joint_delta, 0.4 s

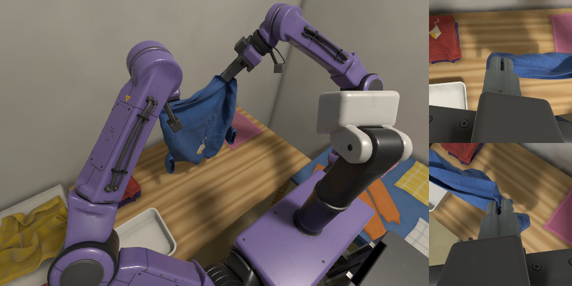R joints 151 37 75 82 -19 -94 34, 478 -95 533, 46 45 -77, 70 -71 1, 4. L joints 136 41 101 89 -37 -121 82, 473 150 533, 63 -17 -76, -26 -97 0, 2. Torso joints 643. Base. Camera 22 302 865, 54 -42 -73, -60 -80 1

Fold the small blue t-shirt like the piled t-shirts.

R505504501506503498503498 L505502500505505497505503 B501500497
